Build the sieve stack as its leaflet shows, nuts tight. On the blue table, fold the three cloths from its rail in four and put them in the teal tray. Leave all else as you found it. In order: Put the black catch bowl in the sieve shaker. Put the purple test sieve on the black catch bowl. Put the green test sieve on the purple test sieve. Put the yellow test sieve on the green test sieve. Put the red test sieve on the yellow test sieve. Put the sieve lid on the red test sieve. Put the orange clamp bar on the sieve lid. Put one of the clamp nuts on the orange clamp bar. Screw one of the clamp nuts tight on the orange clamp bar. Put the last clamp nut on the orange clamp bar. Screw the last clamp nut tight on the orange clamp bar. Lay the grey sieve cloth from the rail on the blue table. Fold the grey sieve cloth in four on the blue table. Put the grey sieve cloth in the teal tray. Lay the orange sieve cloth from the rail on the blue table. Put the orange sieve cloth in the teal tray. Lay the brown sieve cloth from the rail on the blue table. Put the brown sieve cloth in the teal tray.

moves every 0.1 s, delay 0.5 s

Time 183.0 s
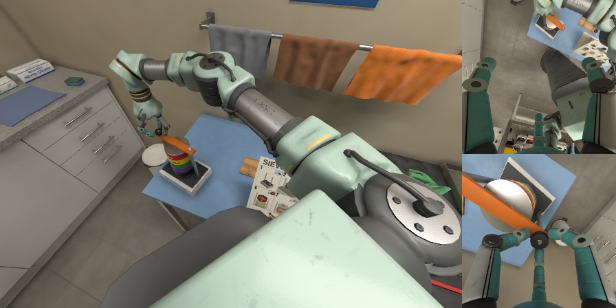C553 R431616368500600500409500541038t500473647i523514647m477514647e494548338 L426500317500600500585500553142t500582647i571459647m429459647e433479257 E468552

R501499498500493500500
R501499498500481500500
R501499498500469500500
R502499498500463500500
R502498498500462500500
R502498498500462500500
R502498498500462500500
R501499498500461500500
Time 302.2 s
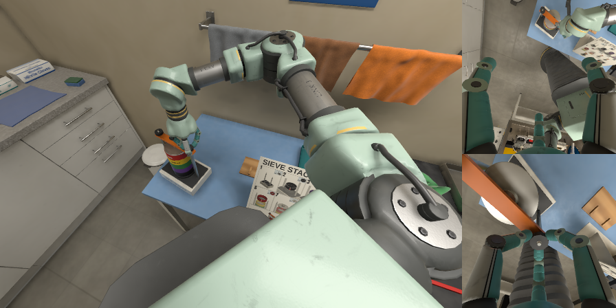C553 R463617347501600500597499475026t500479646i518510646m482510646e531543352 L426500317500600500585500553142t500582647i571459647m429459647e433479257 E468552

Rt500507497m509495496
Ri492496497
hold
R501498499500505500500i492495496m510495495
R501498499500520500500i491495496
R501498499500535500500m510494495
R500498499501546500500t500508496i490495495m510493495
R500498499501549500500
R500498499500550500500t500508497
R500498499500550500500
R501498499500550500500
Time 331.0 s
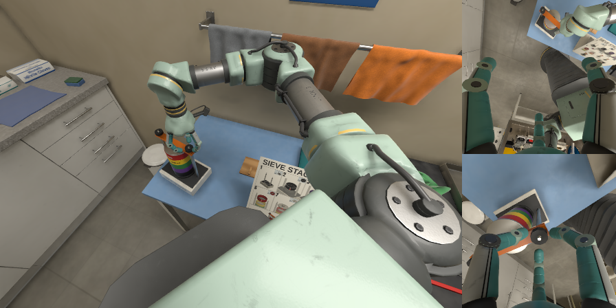C553 R462612347501600499503499400044t500469646i526515647m474515647e532546352 L426500317500600500585500553142t500582647i571459647m429459647e433479257 E468552

R509482508506491502500
R510484509507490502500t500495500i505503500m495503500
R511485510507490502500t500496500
R511485511507490502500t500494500i505503500m495503500
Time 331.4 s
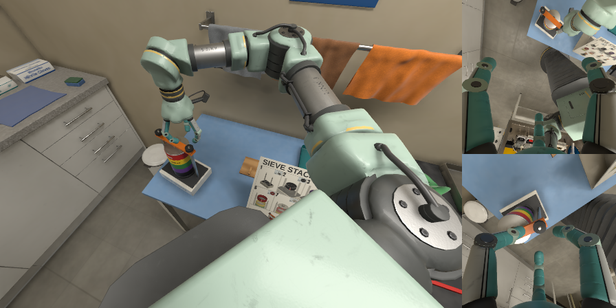C553 R464600349500600500504500400056t500464646i531518647m469518647e534539352 L426500317500600500585500553142t500582647i571459647m429459647e433479257 E468552

R511485511506491502500t500496500
R511485511506491502500t500495500i505503500m495503500
R512485511506491502500
R512485511507490502500t500495500i505503500m495503500
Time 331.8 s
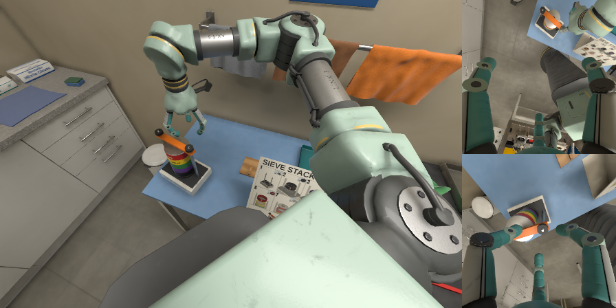C553 R467594352497600507515508401067t500459646i536521647m464521647e539534352 L426500317500600500585500553142t500582647i571459647m429459647e433479257 E468552

R512485512507491502500t500496500
R512485512507491501500t500494500i505503500m495503500
R512485512506491501500
R511485511506490502500t500494500i505503500m495503500
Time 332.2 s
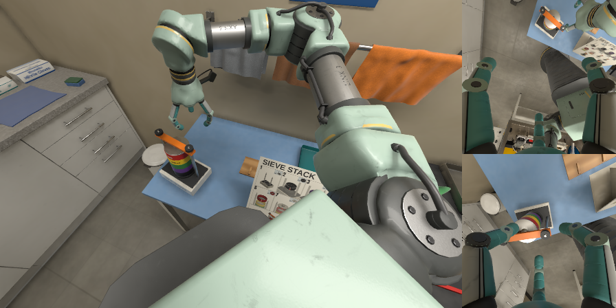C553 R471590357494599514526515405078t500453646i541524647m459523647e545531351 L426500317500600500585500553142t500582647i571459647m429459647e432479257 E468552

R511485511506490502500t500496500
R511485511507491502500t500495500i504502500m496502500
R511486510506492502500t500497500
R509489508505493501500t500497500i503502500m497502500
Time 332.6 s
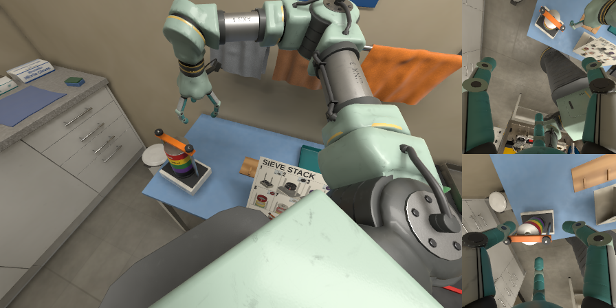C553 R475585362490597521536523410090t500447646i546526647m454526647e551528350 L426500317500600500585500553142t500582647i571459647m429459647e432479257 E468552

R506491505504495501500m498501500
R504493503503497501500
hold
hold
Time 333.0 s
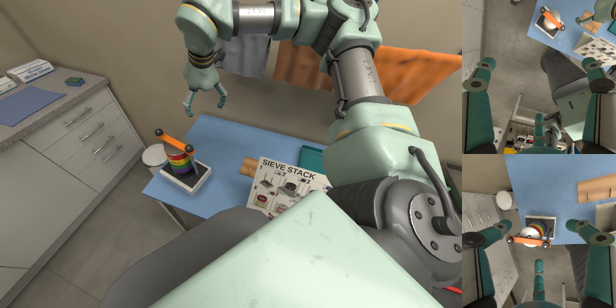C553 R479580367485595527545531416100t500442647i550529647m450529647e558527349 L426500317500600500585500553142t500582647i571459647m429459647e432479257 E468552

hold
hold
Rt500497501i502501500m497502500
Rt500490502i508505501m491505501
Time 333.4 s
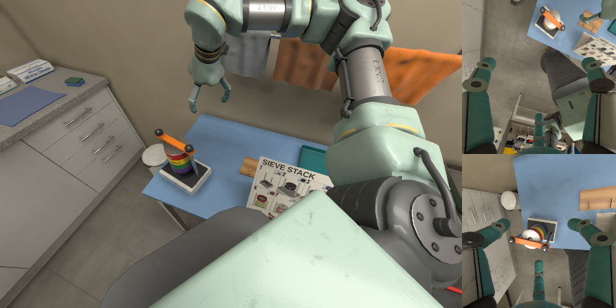C553 R480578369482594529549534420104t500440647i552530647m448530647e561526349 L426500317500600500585500553142t500582647i571459647m429459647e432479257 E468552

Rt500484501i515508501m485509501
Rt500485499i516509499m485509499
Rt500488499m490506499
Rt500493499
Rt500497500
hold
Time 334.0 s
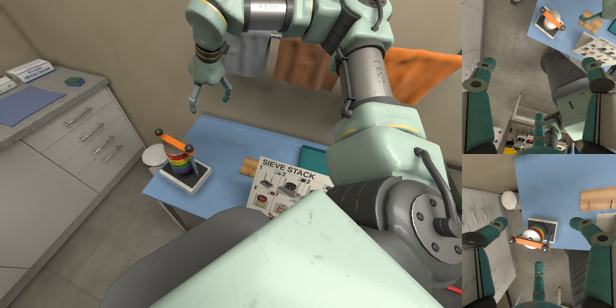C553 R481578369482594529549535420124t500430648i560535648m439535648e561526349 L426500317500600500585500553142t500582647i571459647m429459647e432479257 E468552

Rt500501500
B501502496
B504507487
B507513475
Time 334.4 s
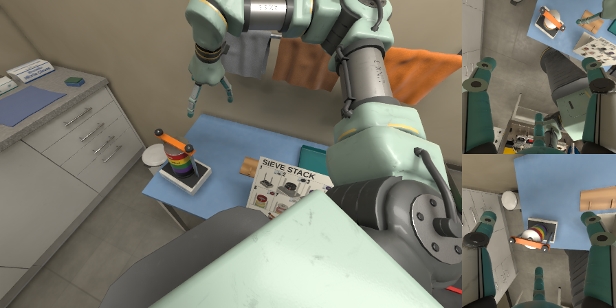C553 R481578369482594529549535420142t500417647i570540647m429541647e561526349 L426500317500600500585500553142t500582647i571459647m429459647e432479257 E468552

B511518464
B514522454
B517527445
B519531437
B521534430
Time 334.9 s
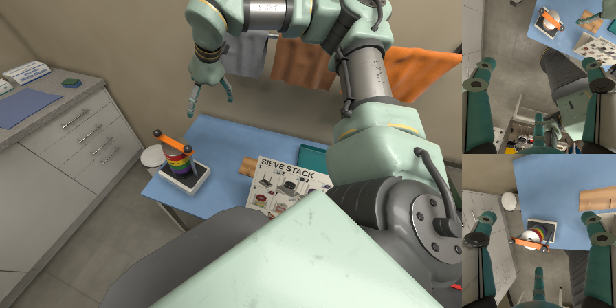C553 R480578369482594529549535420142t500418647i570540647m429541647e560526349 L426500317500600500585500553142t500582647i571459647m429459647e431479257 E468552

B523537424
B525539420
B527540417
B527541415
